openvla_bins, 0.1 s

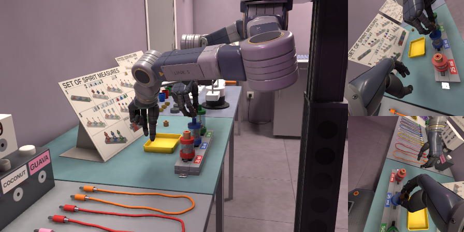R 64 -15 1091, 26 92 29, -54 39 -74, 14, tips 15 31 124, 25 58 125, 7 62 125, -10 43 56, -22 42 51. L -68 51 943, 3 96 29, 27 27 -92, 30, tips 15 -24 124, 24 -69 126, 6 -70 125, -10 -40 66, -21 -39 60. Base. Camera 447, -4 -96 -28

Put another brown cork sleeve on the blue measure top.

128 129 128 128 128 128 1 128 128 128 128 128 128 128 128 128 128 128 128 128 128 128 128 128 128 128 128 128 82 128 128 128 128 128 128 128 128 128 128 128 128 128 128 128 128 128 128
